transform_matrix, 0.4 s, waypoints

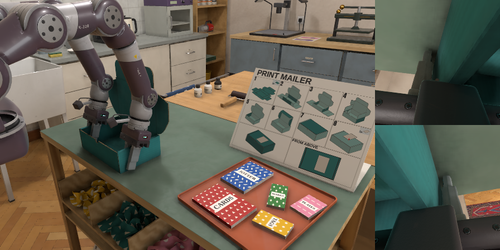R 401 -130 20, -37 1 -93, -2 -100 0, 18. L 405 119 20, -36 -1 -93, 0 -100 1, 19. Base. Camera -44 -846 524, 64 65 -41, 70 -71 -2
right matrix: 0.930 -0.025 -0.366 0.401 -0.022 -1.000 0.011 -0.130 -0.366 -0.002 -0.931 0.020; gripper: 0.018
left matrix: 0.933 -0.003 -0.361 0.405 -0.006 -1.000 -0.007 0.119 -0.361 0.009 -0.932 0.020; gripper: 0.019
base: 0.000 0.000 0.000

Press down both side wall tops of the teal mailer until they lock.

right matrix: 0.910 -0.018 -0.414 0.396 -0.017 -1.000 0.006 -0.131 -0.414 0.002 -0.910 0.011; gripper: 0.016
left matrix: 0.907 -0.017 -0.420 0.400 -0.016 -1.000 0.005 0.121 -0.420 0.002 -0.907 0.009; gripper: 0.016
base: 0.000 0.000 0.001
